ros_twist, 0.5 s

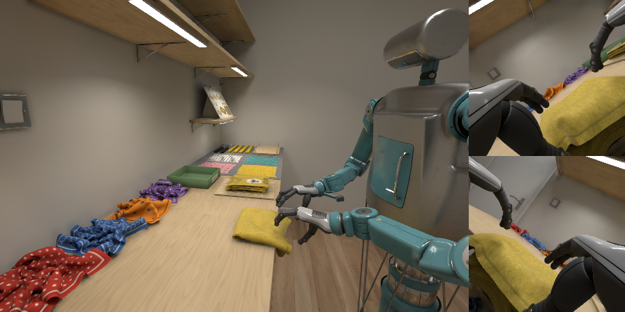R 425 -83 821, 54 29 -79, 78 18 60, 80, tips 15 0 125, 21 94 126, 4 94 125. L 440 71 823, 54 -29 -79, -78 16 -60, 78, tips 15 -1 125, 21 -94 125, 4 -93 125. Base. Camera 549 762 1220, 10 -97 -22, -99 -11 1

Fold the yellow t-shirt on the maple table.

right_twist: {linear: {x: -0.020, y: 0.000, z: 0.007}, angular: {x: 0.00, y: 0.00, z: 0.00}}
right_gripper: {position: 0.088}
right_thumb: {thumb_x: 0.000, thumb_y: 0.000, thumb_z: 0.000}
right_index: {index_x: 0.000, index_y: 0.000, index_z: 0.000}
right_middle: {middle_x: 0.000, middle_y: 0.000, middle_z: 0.000}
left_twist: {linear: {x: -0.020, y: 0.000, z: 0.008}, angular: {x: 0.00, y: 0.00, z: 0.00}}
left_gripper: {position: 0.088}
left_thumb: {thumb_x: 0.000, thumb_y: 0.000, thumb_z: 0.000}
left_index: {index_x: 0.000, index_y: 0.000, index_z: 0.000}
left_middle: {middle_x: 0.000, middle_y: 0.000, middle_z: 0.000}
cmd_vel: {linear: {x: 0.000, y: 0.000}, angular: {z: 0.000}}
